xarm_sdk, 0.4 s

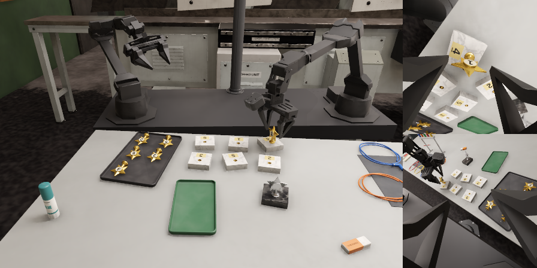R 248 -312 254, 62 56 -55, 63 -77 -8, 66. L 367 59 66, 1 -1 -100, 90 44 1, 66. Camera 1206 -180 526, -87 0 -49, 1 100 0
right.set_servo_cartesian([247.7, -312.2, 254.5, -171.6, -56.0, 32.0])
right.set_gripper_position(850)
left.set_servo_cartesian([366.7, 58.8, 66.0, 179.7, 0.6, 115.8])
left.set_gripper_position(844)

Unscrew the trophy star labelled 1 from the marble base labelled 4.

right.set_servo_cartesian([247.5, -312.1, 254.6, -171.7, -56.0, 32.1])
left.set_servo_cartesian([367.0, 58.9, 66.0, 179.6, 0.6, 115.8])
left.set_gripper_position(499)
